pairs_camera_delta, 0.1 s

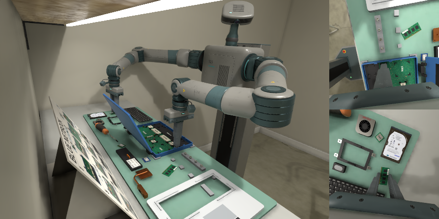R -319 13 1211, -6 94 34, -72 -27 64, 29. L 54 151 843, -6 94 34, -83 15 -54, 0. Base. Camera 462, 6 -94 -34

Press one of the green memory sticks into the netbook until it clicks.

R: position x=+0 y=+2 z=+1 rotation rx=-0.1 ry=+0.1 rz=-0.1 grip=-29 | L: position x=-2 y=+10 z=+4 grip=+1 | base forward=+0 left=+0 turn_left=+0.0
